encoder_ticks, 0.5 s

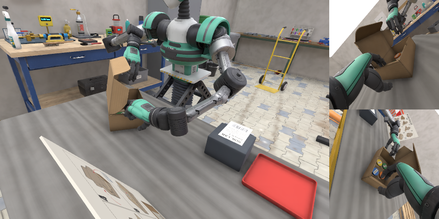R joints 70 38 -64 131 51 -79 20, 403 8 122, 23 -9 -97, 51 86 4, 27, tips 15 26 124, 24 68 125, 6 69 125, -10 40 66, -21 39 59. L joints 58 45 -43 56 132 -86 -93, 553 233 57, 5 -59 -81, -1 81 -59, 60, tips 16 -10 124, 23 -84 125, 6 -86 125, -10 -40 66, -22 -39 60. Torso joints 237. Base. Camera 871 670 409, -64 -59 -49, -70 71 7
2845,2475,1322,3542,2625,1145,2281,27,15,26,124,24,68,125,6,69,125,-10,40,66,-21,39,59,2706,2559,1557,2690,3554,1070,989,60,16,-10,124,23,-84,125,6,-86,125,-10,-40,66,-22,-39,60,237,0,0,2048

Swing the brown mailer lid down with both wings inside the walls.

2798,2452,1248,3443,2561,1234,2196,31,15,24,125,24,70,126,6,70,125,-10,41,67,-21,40,60,2711,2553,1542,2675,3530,1074,994,45,16,-9,124,24,-85,125,5,-59,119,-11,-40,67,-21,-39,60,236,0,0,2048
